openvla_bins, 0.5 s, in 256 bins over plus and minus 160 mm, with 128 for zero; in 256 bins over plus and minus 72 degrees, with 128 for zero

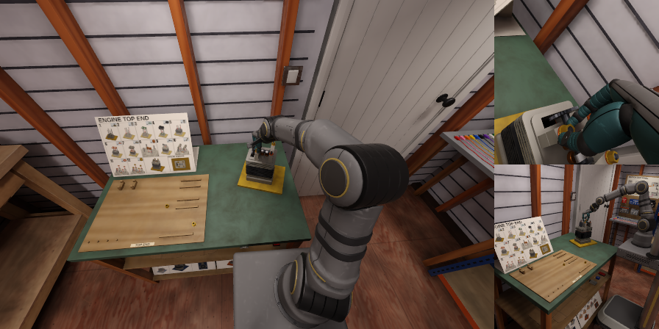R 41 -65 739, 0 65 76, -29 -73 62, 4, tips 13 27 105, 13 49 106, 5 37 59. Base. Camera 746, 0 -65 -76

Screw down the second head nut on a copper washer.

128 128 128 128 128 128 13 119 129 128 136 128 128 128 128 128 128 128 128
